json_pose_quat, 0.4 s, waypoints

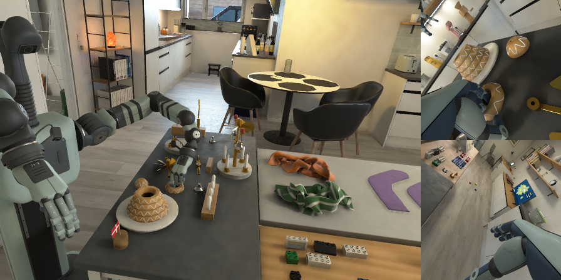R 532 -177 245, 0 0 -100, 100 0 0, 81, tips 13 -10 103, 18 89 104, 3 90 105, -11 90 102. L 398 332 1, 1 -6 -100, -24 97 -6, 18, tips 14 -18 90, 14 -60 92, 5 -37 62, -8 -34 55. Base. Camera 990 -383 616, -49 77 -41, 83 56 6
{"right": {"position": [0.532, -0.177, 0.245], "rotation": [0.000, -0.707, -0.707, 0.001], "gripper": 0.081, "thumb": [0.013, -0.010, 0.103], "index": [0.018, 0.089, 0.104], "middle": [0.003, 0.090, 0.105], "ring": [-0.011, 0.090, 0.102]}, "left": {"position": [0.398, 0.332, 0.001], "rotation": [0.001, 0.120, -0.992, 0.029], "gripper": 0.018, "thumb": [0.014, -0.018, 0.090], "index": [0.014, -0.060, 0.092], "middle": [0.005, -0.037, 0.062], "ring": [-0.008, -0.034, 0.055]}, "base": [0.000, 0.000, 0.000]}

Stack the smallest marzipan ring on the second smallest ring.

{"right": {"position": [0.532, -0.178, 0.245], "rotation": [0.000, -0.707, -0.707, 0.000]}, "left": {"position": [0.399, 0.332, -0.005], "rotation": [0.000, 0.120, -0.992, 0.028], "gripper": 0.017, "index": [0.014, -0.059, 0.092], "middle": [0.006, -0.037, 0.063]}}
